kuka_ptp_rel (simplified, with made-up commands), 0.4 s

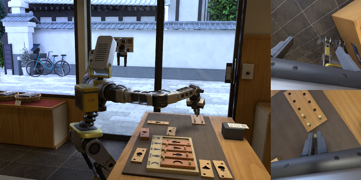R joints 92 70 -87 77 -80 65 -20, 557 -431 951, 48 22 -85, 43 -90 0, 9. L joints -26 142 40 59 130 -113 7, 432 377 1220, 0 0 -100, 0 -100 0, 110. Torso joints 341. Base. Camera -669 -1504 1403, 55 82 -19, 83 -55 2

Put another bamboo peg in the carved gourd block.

R: PTP_REL {A1 -1.90, A2 20.35, A3 2.57, A4 15.60, A5 4.79, A6 2.45, A7 -8.04}
R: GRIP(0.0)
L: PTP_REL {A1 0.01, A2 0.05, A3 0.01, A4 -0.08, A5 0.01, A6 -0.06, A7 -0.02}
